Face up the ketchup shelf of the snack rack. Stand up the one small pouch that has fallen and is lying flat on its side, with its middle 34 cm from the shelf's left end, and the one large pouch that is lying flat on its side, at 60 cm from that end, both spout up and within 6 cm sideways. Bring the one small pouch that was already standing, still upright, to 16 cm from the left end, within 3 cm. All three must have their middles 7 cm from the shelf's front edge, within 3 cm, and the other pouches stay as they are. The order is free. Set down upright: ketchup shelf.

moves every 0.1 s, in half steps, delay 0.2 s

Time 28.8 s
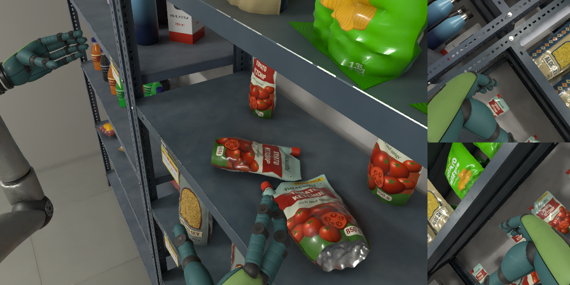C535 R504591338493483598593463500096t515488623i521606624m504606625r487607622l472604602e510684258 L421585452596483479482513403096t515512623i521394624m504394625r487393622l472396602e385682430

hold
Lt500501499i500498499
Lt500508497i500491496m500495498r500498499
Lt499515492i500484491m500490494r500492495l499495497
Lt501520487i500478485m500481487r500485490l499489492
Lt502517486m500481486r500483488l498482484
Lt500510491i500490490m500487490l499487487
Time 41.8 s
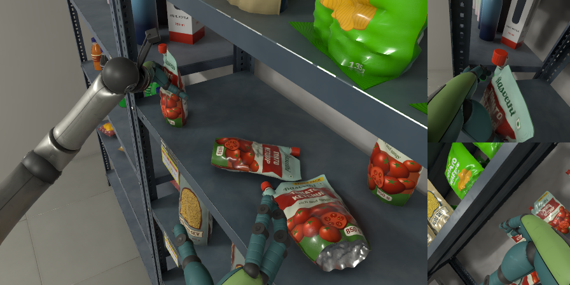C535 R504591338493483598593463500096t515488623i521606624m504606625r487607622l472604602e510684258 L473621482567564538549500413096t515537606i521370607m504370608r488369604l469375584e395654438

L464490442500512500500
L466484428500514500500
L471478417501516504500e474482504
L482474410503518508500e476460505
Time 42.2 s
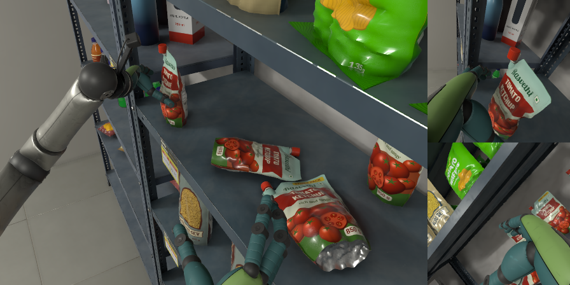C535 R504591338493483598593463500096t515488623i521606624m504606625r487607622l472604602e510684258 L466619470570563533542500409096t515537606i521370607m504370608r488369604l469375584e387653439

L494472410505518509500e490450503
L514474411508520513500e508444503
L537478416508520515500e520434501
L559490429508520513500e534438497
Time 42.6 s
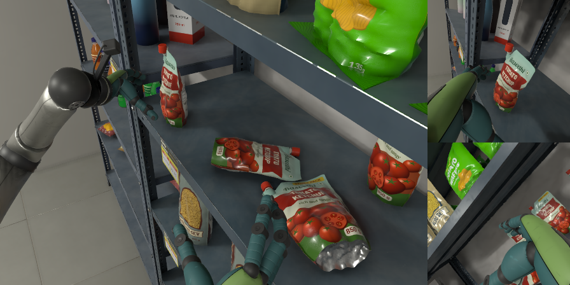C535 R504591338493483598593463500096t515488623i521606624m504606625r487607622l472604602e510684258 L463614450571566526530506405096t515537606i521370607m504370608r488369604l469375584e383646439

L577502443510520513500e544450496
L585510454510518513500e554464493
L587512458508518513500e565478491
L589514460508516511500e573488486
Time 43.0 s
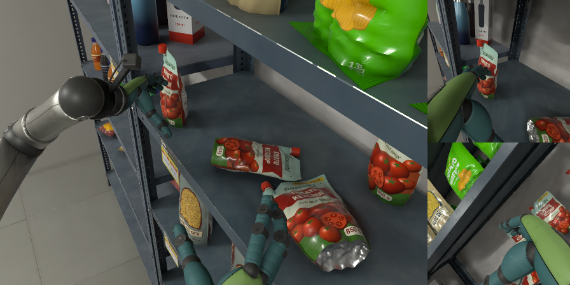C535 R504591338493483598593463500096t515488623i521606624m504606625r487607622l472604602e510684258 L477613435566572521515515402096t515537606i521370607m504370608r488369604l469375584e390634439

L589514460508516511500
L586516464506516511500
L579518475506514513500
L573522488502510514500
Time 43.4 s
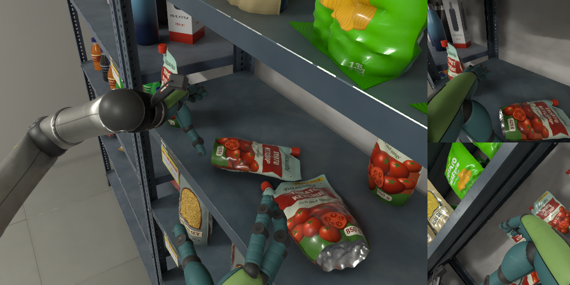C535 R504591338493483598593463500096t515488623i521606624m504606625r487607622l472604602e510684258 L497616427561577517501521402096t515537606i521370607m504370608r488369604l469375584e407630436

L563524500498506514500
L554524509494504515500
L544522514494502513500e528494486
L534518514495500511500
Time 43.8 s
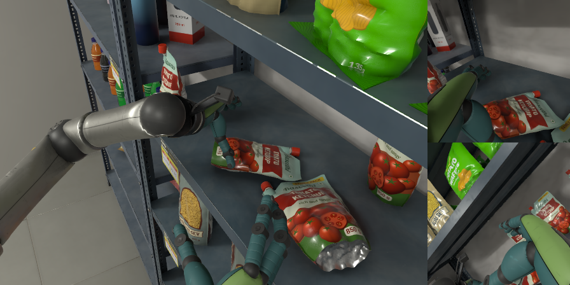C535 R504591338493483598593463500096t515488623i521606624m504606625r487607622l472604602e510684258 L512621425553584513492521402096t515537606i521370607m504370608r488369604l469375584e419629432

L524514513495500509500
L513508508
hold
hold
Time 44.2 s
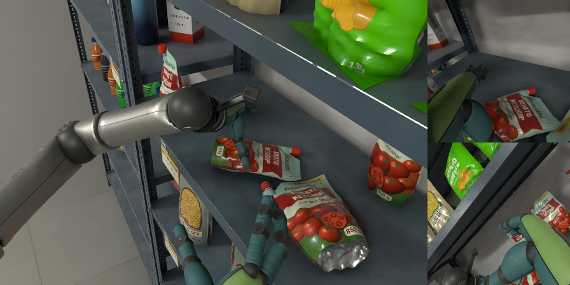C535 R504591337493483598593463500096t515488623i521606624m504606625r487607622l472604602e510684258 L518625428546588509490515402096t515537606i521370607m504370608r488369604l469375584e425628429

hold
L506512503495500509500t500497503i500503503m500503503r500503503l501503503
L515526506489498520500t500495505i500505505m500505505r500505505l501504505
L519536507485498526500i500506504
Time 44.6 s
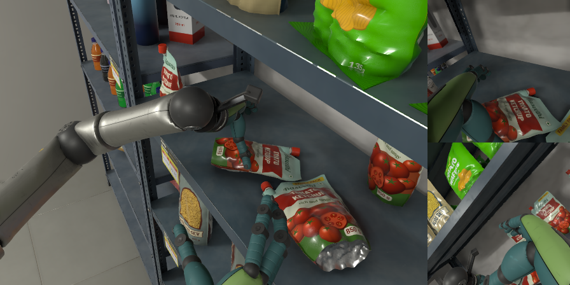C535 R504591338493483598593463500096t515488623i521606624m504606625r487607622l472604602e510684258 L519626428546589509490515402096t515537606i521370607m504370608r488369604l469375584e425629429

L519542509487498526500t500496503i500506504m500505504r500505504l501502503
L513544508491498519500t500497502i500504503m500504503r500504503l501503503
L509542505493498511500t500497502
L504536501497500505500i500499500m500501500
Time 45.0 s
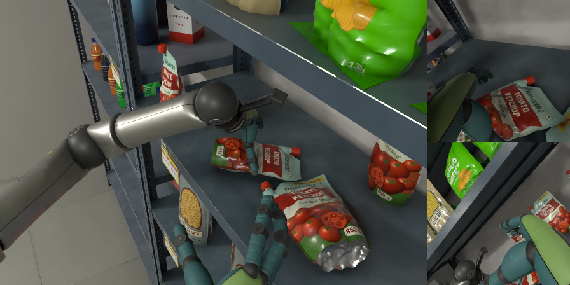C535 R504591338493483598593463500096t515488623i521606624m504606625r487607622l472604602e510684258 L522634429529596500489503401096t515531611i521377612m504376614r488375610l471379589e432628425

L500528500t500498501i500502501m500502501
L498514500t500501500i500501501m500500501e495502505
L500504500t500499500i500502501m500501500
Lt500495503i500504502m500502500
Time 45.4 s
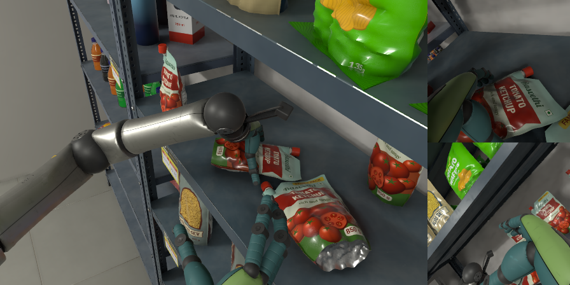C535 R504591338493483598593463500096t515488623i521606624m504606625r487607622l472604602e510684258 L522642430525597497489500401096t515528613i521379614m504378615r488377611l471381591e433632425

Lt500501499i501500500m500501500
Lt500498501i500502501m500501501r500507505l501506505
Li500503502m500503503r500505504l501503503
Lt500494504i500509507m500508507r500509506l500507506
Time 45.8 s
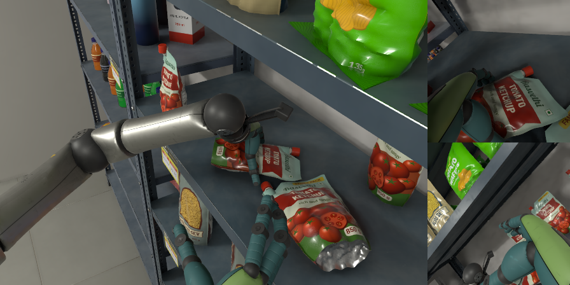C535 R504591338493483598593463500096t515488623i521606624m504606625r487607622l472604602e510684258 L522642430525597497489500401096t515527614i521381615m504379615r488377611l471382591e432631425

Lt500491506i500509507m500511508r500511507l500510508
Lt500491506i500511507m500512507r500512506l500511508
Lt500492504i500514504m500513503r500512503l500510507
Lt500494503i500515503m500513501r500512501l500510506
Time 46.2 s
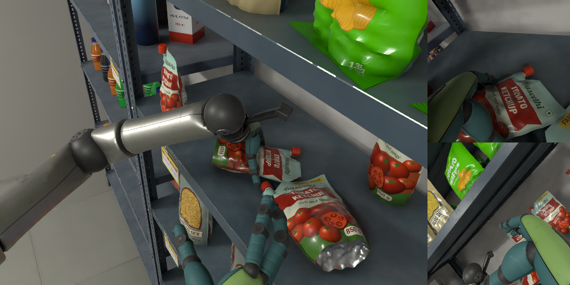C535 R504591338493483598593463500096t515488623i521606624m504606625r487607622l472604602e510684258 L522642430525597497489500401096t515520619i521388622m504388623r488389620l472391599e432631425

Lt500491503i500510501m500512500r500513500
Lt500489503i500509501m500513501r500513500l501507503
Lt500488502i500511501m500513501r500512500l501510504
Lt500490501i500515501m500512500r499512500
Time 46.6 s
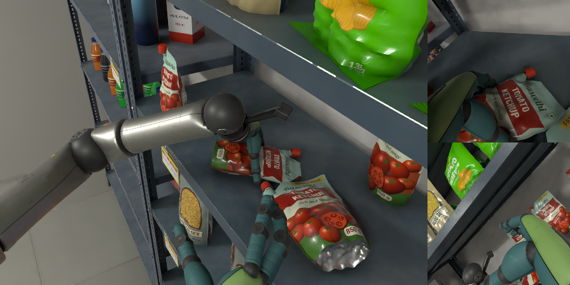C535 R504591338493483598593463500096t515488623i521606624m504606625r487607622l472604602e510684258 L522641430525597498490500401094t515512623i521402625m504403625r488405621l471400605e432631425

Lt500496501i500513501m500512500r500505500l500501501
Li500506500m500502500l500503502
Lt500486502m500501500r500502500l500509502
Lt500475502i500506500m500503499l501512503
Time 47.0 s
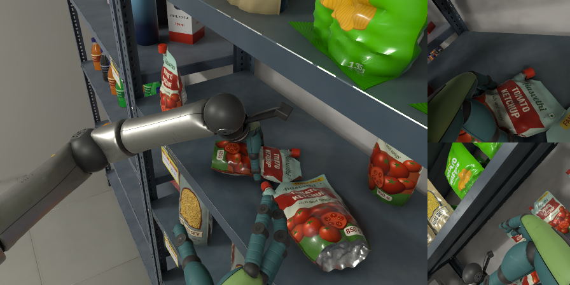C535 R504591338493483598593463500096t515488623i521606624m504606625r487607622l472604602e510684258 L522641430525597498489500401078t515507624i521414626m504415626r488415621l472404607e432631425

Lt500470501i500510500m500505499l500504501
Lt500474500l500498499
Lt500478498i500511499m500505499r500502500
Lt500481498i500511499m500506500r500504500
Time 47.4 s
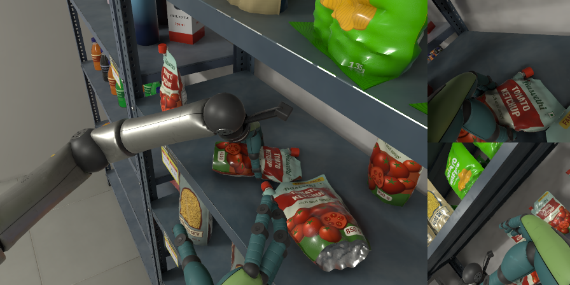C535 R504591338493483598593463500096t515488623i521606624m504606625r487607622l472604602e510684258 L522641430525597497489500401062t517493626i521416626m504417625r487417621l473413610e432631425

Lt499481497i500512498m500507499r500506500
Lt499480496i500514498m500510499r500509500
Lt499483497m500509499r500510500
Lt498489498i500510500r500510500
